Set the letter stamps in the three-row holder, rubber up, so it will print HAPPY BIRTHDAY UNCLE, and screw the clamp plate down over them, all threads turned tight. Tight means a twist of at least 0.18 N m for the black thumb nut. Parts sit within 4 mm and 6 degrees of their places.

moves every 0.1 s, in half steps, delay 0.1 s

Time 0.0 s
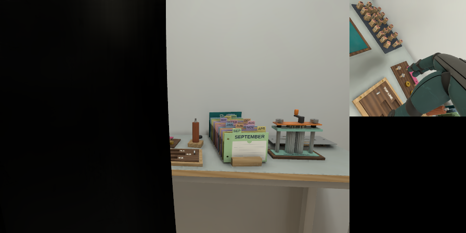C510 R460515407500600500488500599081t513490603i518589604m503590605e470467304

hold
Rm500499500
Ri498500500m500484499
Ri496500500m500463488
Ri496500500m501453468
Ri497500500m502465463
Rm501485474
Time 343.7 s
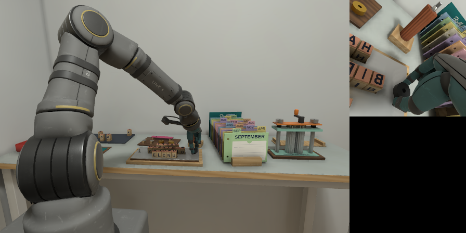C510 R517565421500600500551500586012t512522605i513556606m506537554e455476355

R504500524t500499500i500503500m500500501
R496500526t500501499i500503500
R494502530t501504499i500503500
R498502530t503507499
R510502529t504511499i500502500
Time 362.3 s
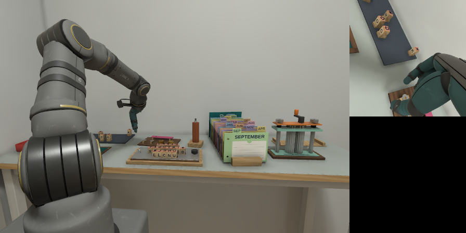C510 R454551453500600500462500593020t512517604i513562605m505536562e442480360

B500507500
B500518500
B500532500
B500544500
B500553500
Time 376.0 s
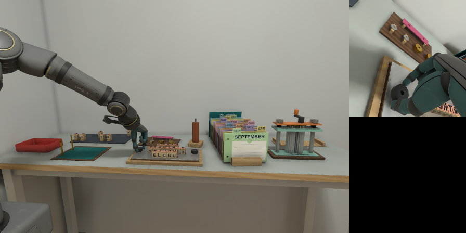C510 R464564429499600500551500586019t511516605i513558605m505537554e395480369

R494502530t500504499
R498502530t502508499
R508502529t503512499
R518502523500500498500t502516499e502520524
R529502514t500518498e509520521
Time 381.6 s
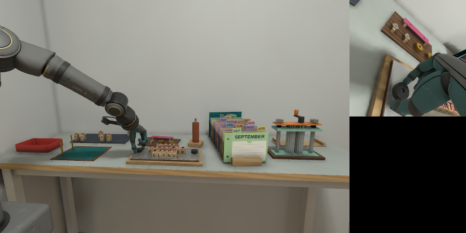C510 R463565427500600500551500586019t512517605i513561605m505536562e395479368

R500500522
R494500524
R494500528t502505500
R500500530t503507499e492516522
R510500527t503510499
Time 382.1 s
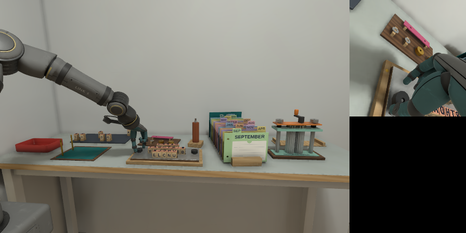C510 R463565431500600500551500586025t511511605i513561605m505536562e394481370

R519500521500500500500t500512499
R527500512t498512499
R530500500t496510498
R531498488t494506499
R523500480t494502499
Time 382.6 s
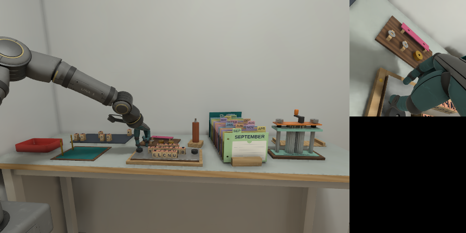C510 R466565435499600500551500586013t517523604i513561605m505536562e395485375

R514500475t494498500
R502500474t497495501
R492500475t498493501
R483500481t500491502
R477500490t501492501
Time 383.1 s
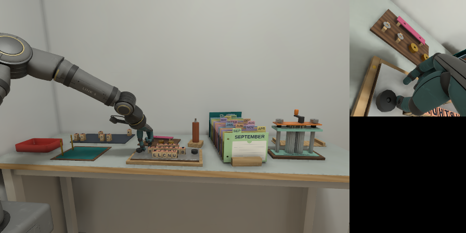C510 R469565430500600500551500586011t510525603i513561605m505536562e397483372

R472500500t503491501
R473500510
R477500520t507495501
R486500527t509499501
R496500530t509503501
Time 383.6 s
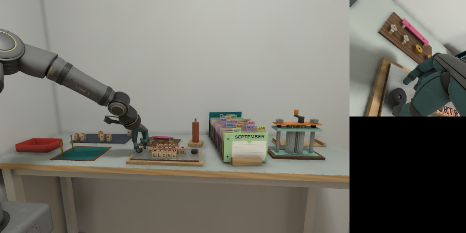C510 R464565430500600500551500586024t507512604i513561605m505536562e394481370

R506500528t507508500
R516500523t504511500
R525500514t501512499
R530500502t498512499
R529498492t497509499
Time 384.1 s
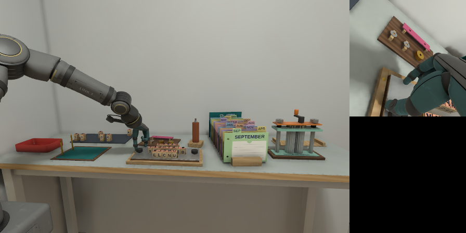C510 R465565435499600500551501586022t520514605i513561605m505536562e395484374

R525500482t495505499e510502501
R514500475t493501500e504496494
R504500472t492497501
R492500475t493494501
R486500477t494490502
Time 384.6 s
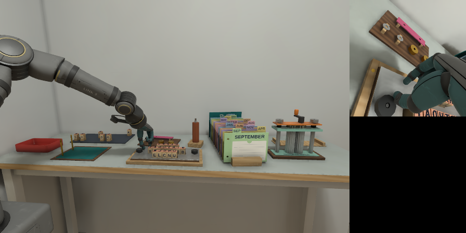C510 R469565432500600500551500586007t515529603i513561605m505536562e397484373

R487498479t495486502
R491492481t498482503
R489486489t501484502
R484484495t503491501
R478490496t503500500
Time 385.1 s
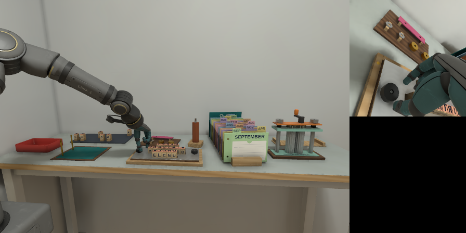C510 R467563427500600500551500586020t509516605i513561605m505536562e396480370

R480496497t503504500
R486500499t502505500
hold
hold
hold
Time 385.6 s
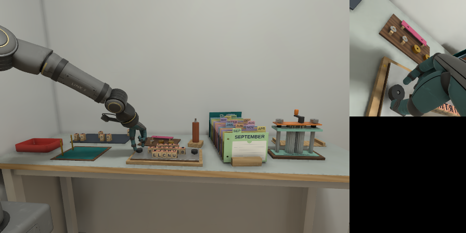C510 R463562427500600500551500586019t512517605i513561605m505536562e393478367

R500498500500480500500
R500500500500460500500
R502506500500452500500
R502514502500454500500
R500518502500458500500e529516518
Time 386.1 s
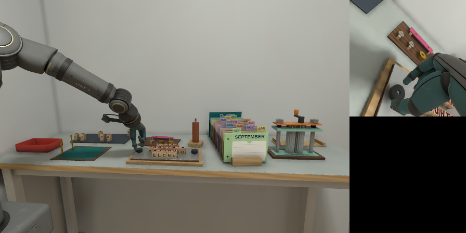C510 R463562427500600500533500594018t513518605i513561605m505536562e398478366

R500514500500462500500
R500508498500474500500
hold
hold
hold
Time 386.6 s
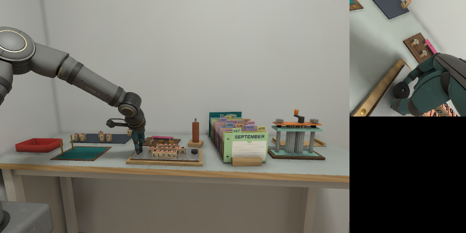C510 R463565427500600500509500600018t513518605i513561605m505536562e403481369

Rt500503500i499497500
Rt500505500i499495500
Rt500505500i500495500
Rt500505500i500494500
Rt500501500i500498500
Rt501512496i502487496m500500499
Rt502524491i504476490m500500497
Rt503531486i506469485
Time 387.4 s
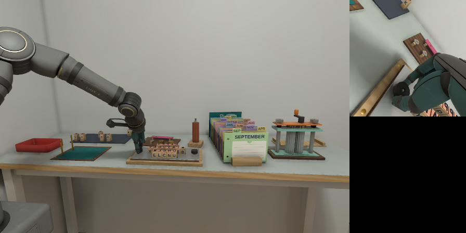C510 R463565427500600500509500600010t513524604i512556605m505536562e403481369

Rm500500497
Rt503530486m500500497
hold
Rm500500497
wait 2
Rm500500498
hold
